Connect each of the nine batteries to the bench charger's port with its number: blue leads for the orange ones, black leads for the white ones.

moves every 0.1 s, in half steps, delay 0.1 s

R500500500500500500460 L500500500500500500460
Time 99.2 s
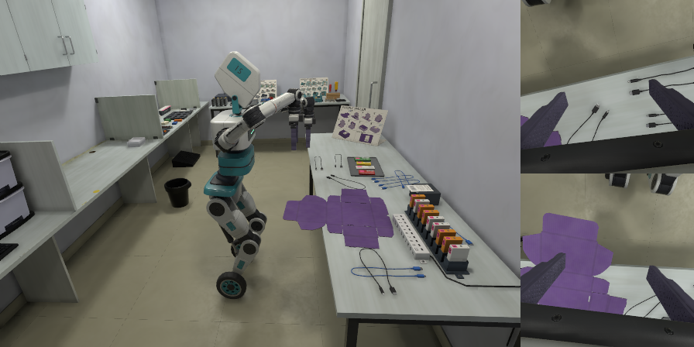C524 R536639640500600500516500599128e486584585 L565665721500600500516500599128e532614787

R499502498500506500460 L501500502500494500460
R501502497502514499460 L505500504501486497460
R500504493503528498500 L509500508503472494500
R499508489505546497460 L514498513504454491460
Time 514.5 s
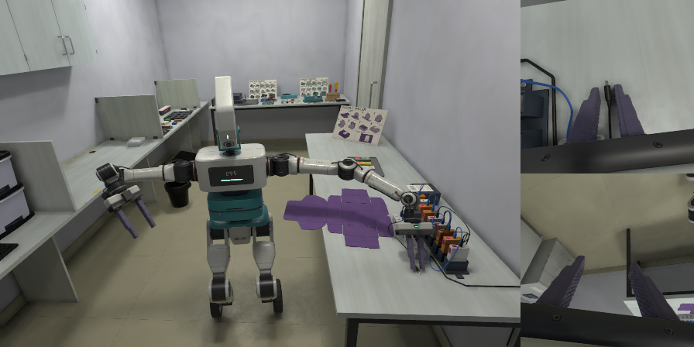C524 R379668493549582469553500585070e318644576 L639716483497582442400500506023e590648575

L500504500502500499477
hold
hold
hold
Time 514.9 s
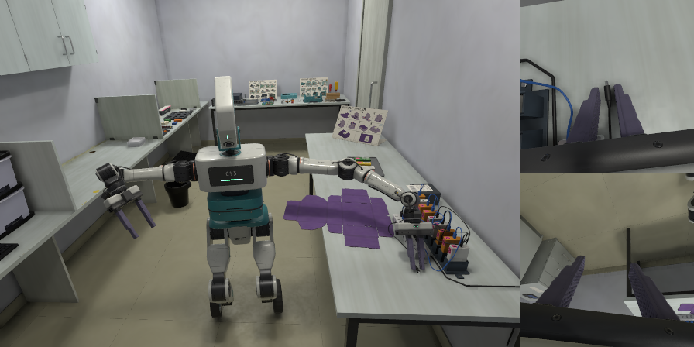C524 R378668493549582469553500585070e318644576 L638716483497582443400500506012e590648575

hold
hold
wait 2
L500492500
L500478500
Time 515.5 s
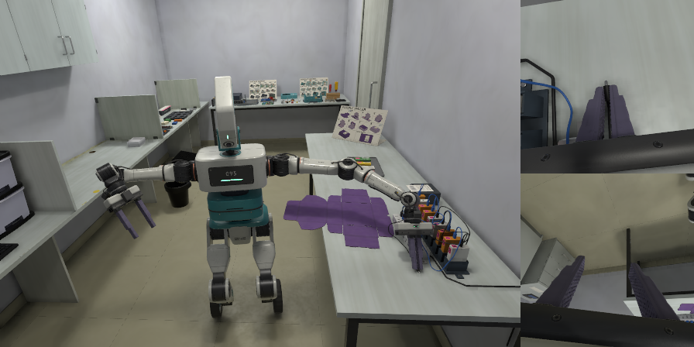C524 R378668493549582469553500585070e318644576 L638716483497582443400500506009e590648575

L501454502
L500432504
L502410512
L505396520502502496500
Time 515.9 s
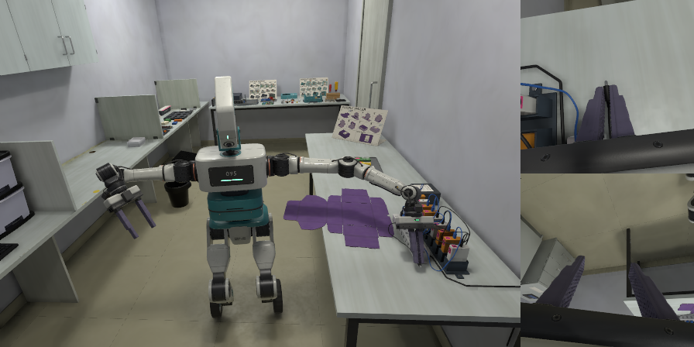C524 R379668493549582470553500585070e318644576 L639707483497582443400500506009e591645578

L509388532511504487500
L513390543519510477500
L522408563528514465500e497466511
L530426584538518458500
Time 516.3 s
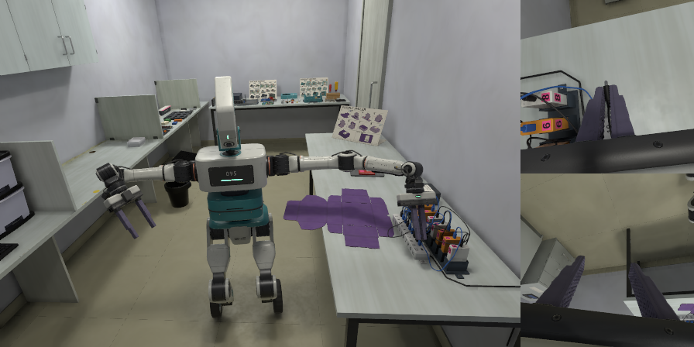C524 R379668493549582470553500585070e318644576 L641683490503586449401509510009e591640581

L537444608546522455500
L539460625552524454500
L542468633556524457500
L544470634559524462500
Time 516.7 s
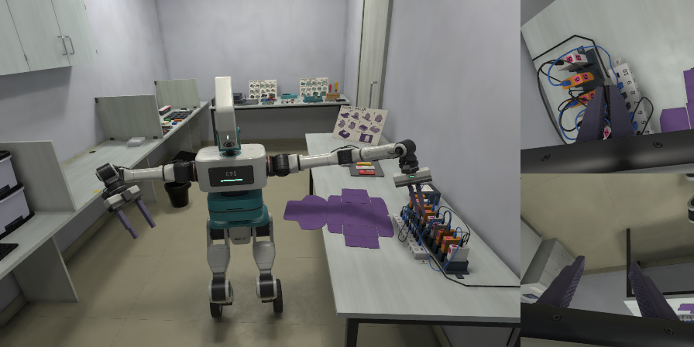C524 R379668493549582470553500585070e318644576 L648670512527593475412535532009e592638587

L551474630562524467500
L561476622564522470500
L575480611567520473500
L587490600569518476500
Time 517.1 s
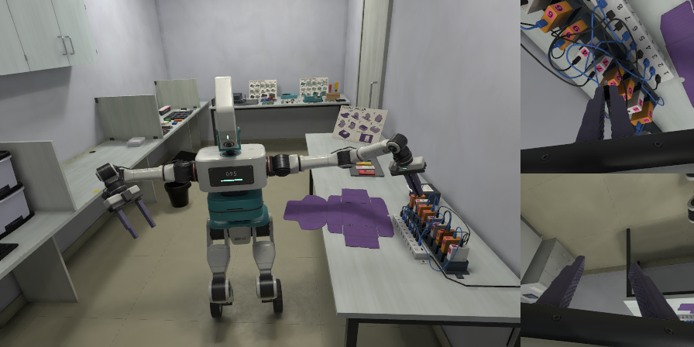C524 R379668493549582470553500585070e318644576 L659664540550587508430534562009e593642592

L586510589565516481500
L575530579557514483500
L553548564544510489500
L531558549529506495500
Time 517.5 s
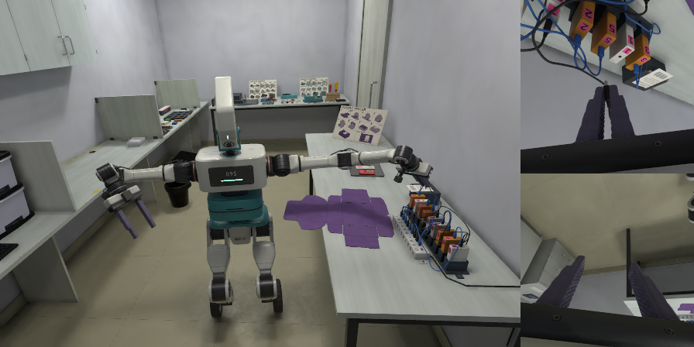C524 R379668493549582470553500585070e318644576 L677665560563567538441510580009e593644593

L513552531515504498500
L506536519
L502518508500500500500
hold
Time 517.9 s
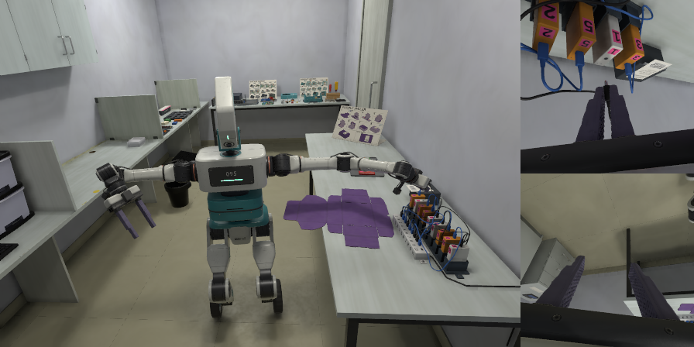C524 R379668493549582470553500585070e318644576 L681676568566560545444500583009e593649598

hold
hold
L498508501
L499518503
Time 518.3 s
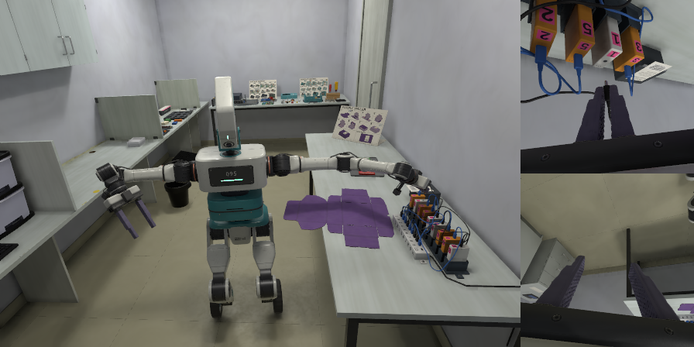C524 R379668493549582470553500585070e318644576 L681677568566560545444500583009e593649598

L502528503
L500534504
L500530504
L501522502
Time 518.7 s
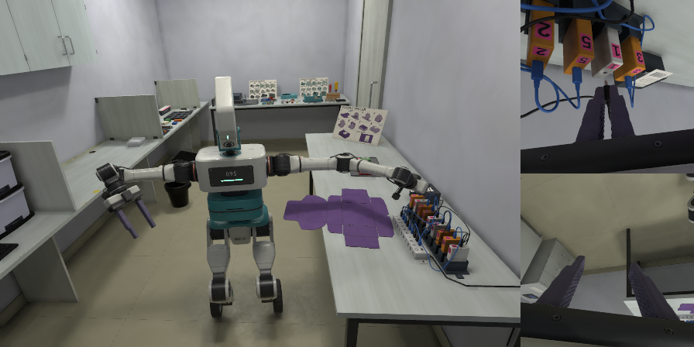C524 R379668493549582470553500585070e318644576 L681683569566560545444500583009e593650599

L500516500
L500514500
L500516500
L500522500
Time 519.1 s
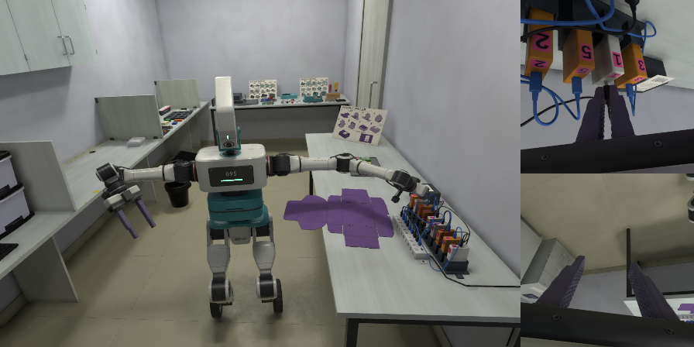C524 R378668493549582470553500585070e318644576 L681686569567559545444500583009e593651600

L500530500
L501536502
L502536503
L501534502
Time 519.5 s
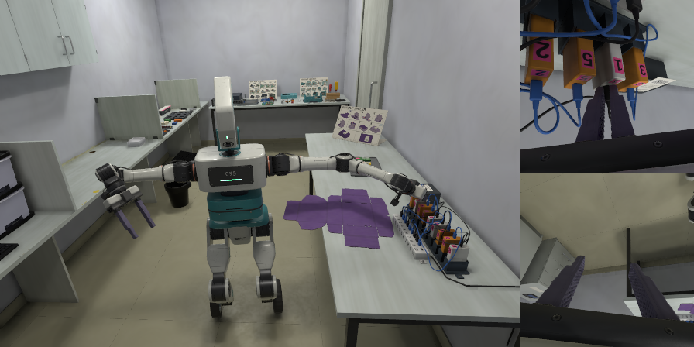C524 R378668493549582469553500585070e318644576 L681688569568557546444501583009e593651600

L502526503
L502516503
L502506503
L502500503
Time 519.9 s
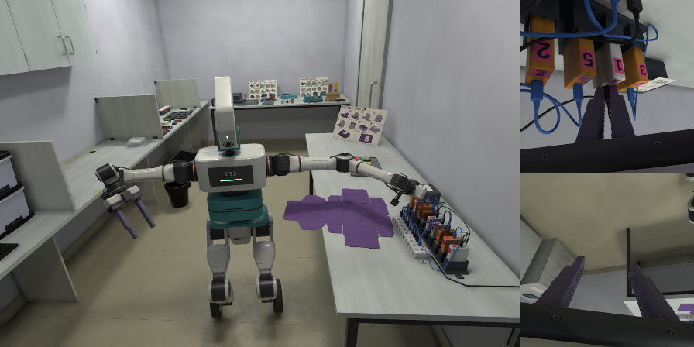C524 R378668493549582470553500585070e318644576 L681688569568558546444500583009e593651600

L501498502
hold
hold
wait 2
L498496501
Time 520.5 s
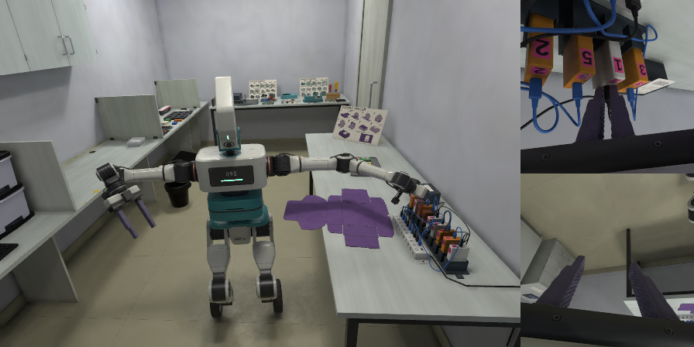C524 R379667493549582470553500585070e318644576 L681688570566560545444500583009e593651600

hold
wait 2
L500498500500500500510
L500498500500500500507
hold
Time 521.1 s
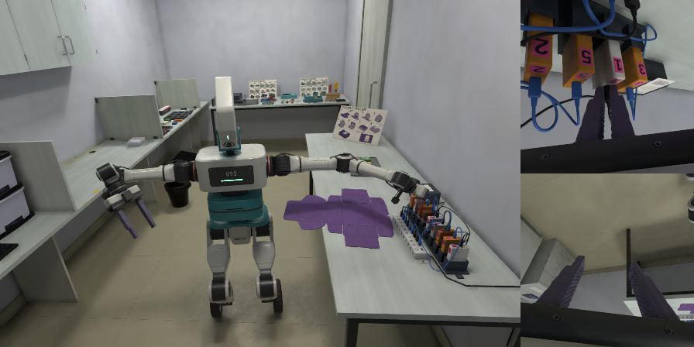C524 R379668493549582470553500585070e318644576 L681688570566560545444500583013e593651600

hold
hold
L497502499
L494498497
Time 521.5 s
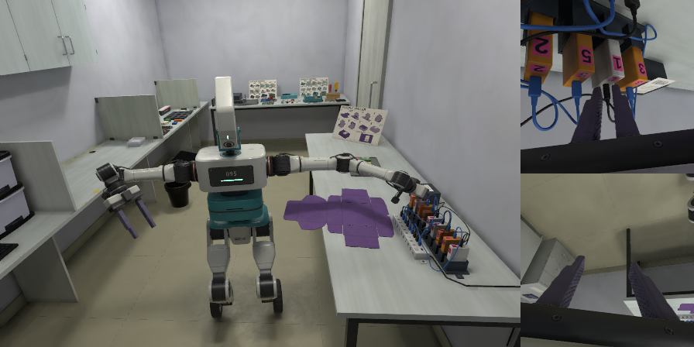C524 R379668493549582470553500585070e318644576 L681687570566560545444500583016e593651600

L490490494
L481478488500500500504
L471468482
L465458472500500500534
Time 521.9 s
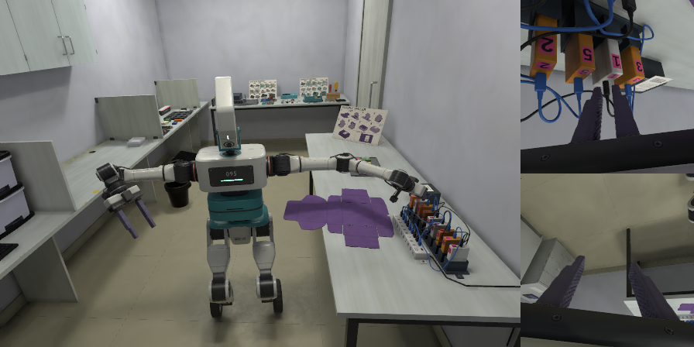C524 R379668493549582470553500585070e318644576 L677683567566560545444500583016e593651600

L463448459
L464446449
L468448444
L476458449
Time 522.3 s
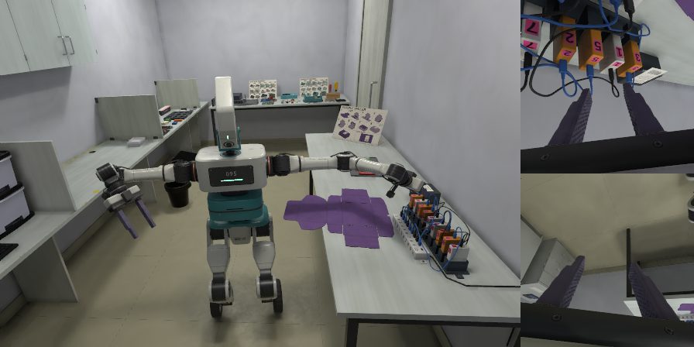C524 R379668493549582470553500585070e318644576 L669671556566560545444500583050e593646593

L486472460
L493486476
L499496489
hold
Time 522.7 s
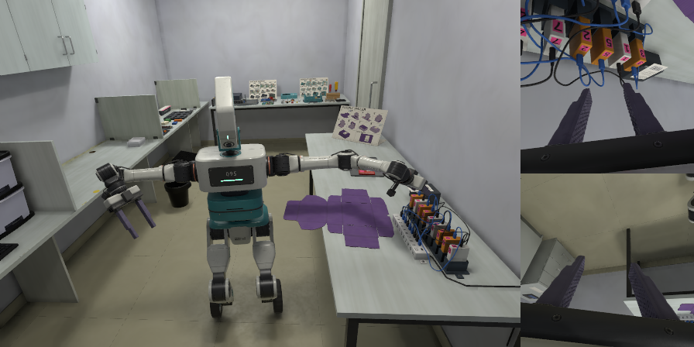C524 R379668493549582470553500585070e318644576 L667667551566560545444500583050e592642588

L500500500
hold
L492498502499502503520
L479496503500510507500
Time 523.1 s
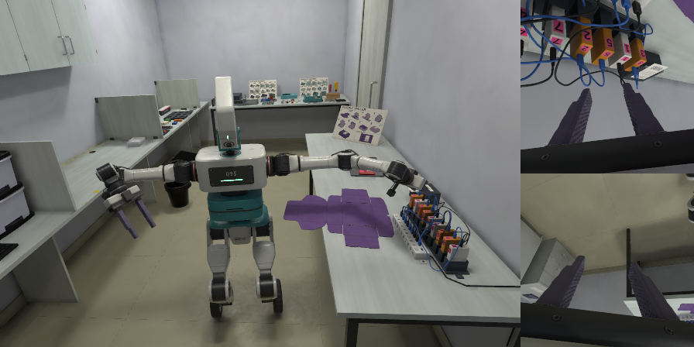C524 R379668493549582470553500585070e318644576 L666667551566560545444500583050e592643588

L474494503498514508500
L479496503499510505500
L482498501499508505500
L482500501499508505500
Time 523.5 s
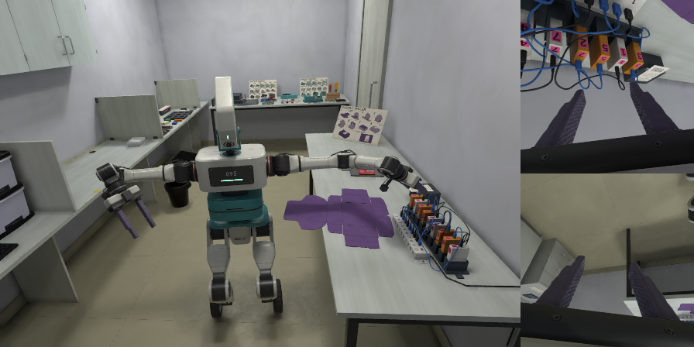C524 R379668493549582470553500585070e318644576 L661666551567564538452498588070e593645593

L483500503499508505500
L484498500500508504500
L482498501500508504500
L482498501499508505500
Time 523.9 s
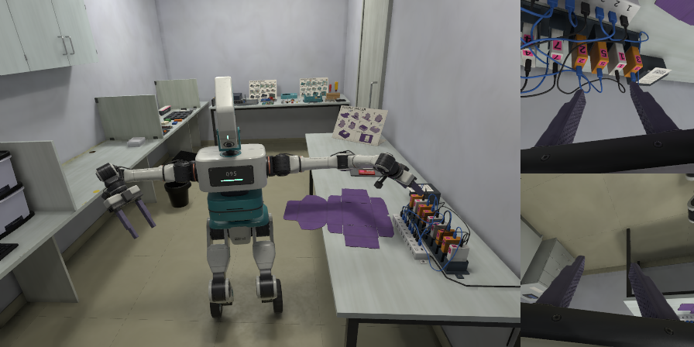C524 R379668493549582470553500585070e318644576 L658666551567566534457497590070e593647596

L483500503499508505500
Re500502500 L483502503500508507500e500498516
Re500504500 L483500503500508507500e498490517
Re500504500 L458500503497520511500e497492543
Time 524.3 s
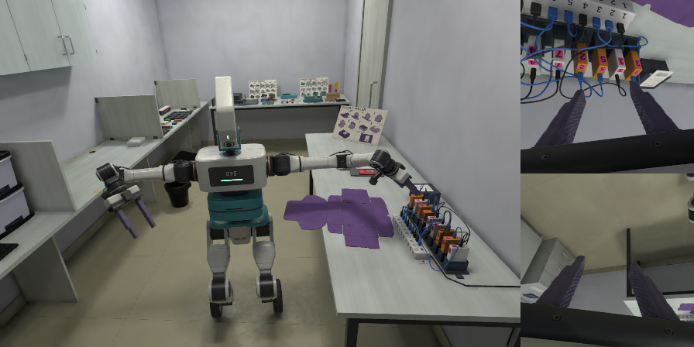C524 R379667493549582469553500585070e318644576 L654666552566570529463496593070e593648599

Re500504500 L412504507493542520500e489498582
Re500504500 L385508513492552523500e481498603
Re500504500 L388516514493548520500e473490598
Re500504500 L411518510495536515500e475484577
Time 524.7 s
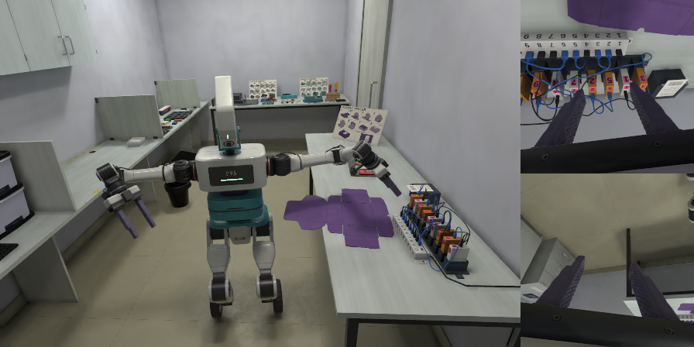C524 R379668493549582469553500585070e318645575 L635667553562578505494498600070e590647615

Re500504500 L439514507496522509500e480484550
L467510503499510505500e489488525
L487506501e497494506
Re502496503 L497502499
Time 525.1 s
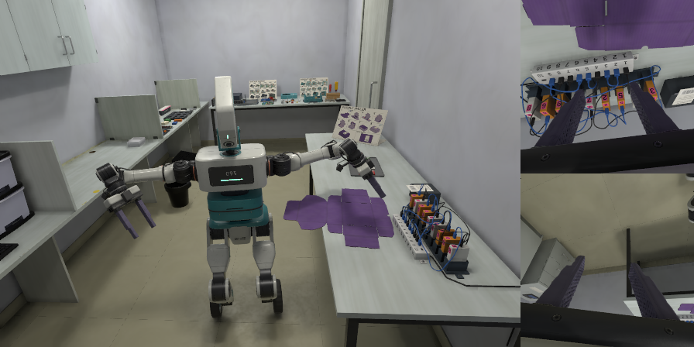C524 R379668493549582470553500585070e318645575 L624670555558581495508500600070e586644627

hold
hold
hold
hold
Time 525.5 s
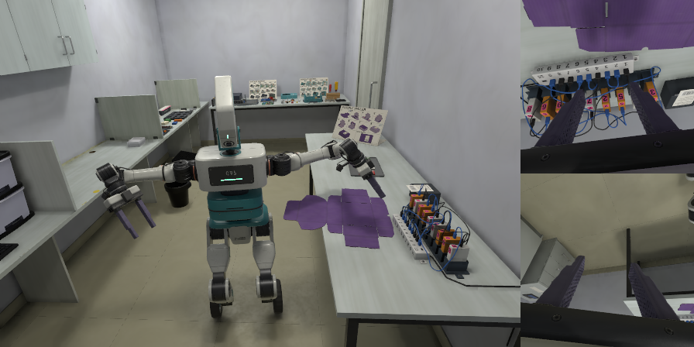C524 R379668493549582469553500585070e318645575 L624670555558582495508500600070e586644627

hold
hold
hold
hold
